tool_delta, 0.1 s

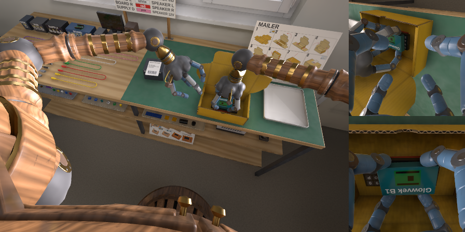R 262 728 521, -1 100 0, -48 0 88, 75, tips 0 -48 178, 46 -5 177, -4 47 177, -49 5 178. L 91 614 528, 61 78 -15, -71 45 -55, 85, tips 0 52 179, 52 0 179, 0 -52 179, -53 0 179. Base. Camera 1541, 0 86 52, 100 0 0

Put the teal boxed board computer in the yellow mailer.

R500499500500500500485t500505499i493508498m508494498r509492497 L500500500500500500501t500501500i500500500m500500500r500501500 B500500500
